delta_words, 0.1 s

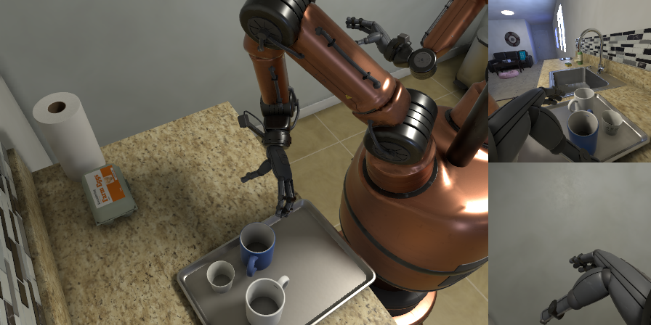R 298 663 1009, -99 10 13, 11 -19 98, 81, tips 13 -10 103, 18 89 104, 3 90 105, -11 90 102. L 32 733 497, -52 70 -49, -60 10 79, 81, tips 12 22 96, 18 -101 97, 4 -101 98, -10 -102 95. Camera 905, 0 78 63, 100 0 0

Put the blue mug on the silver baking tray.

R right 0 L left 16 up 27 away 27 cw 7t500500500i500500500m500500500r500500500
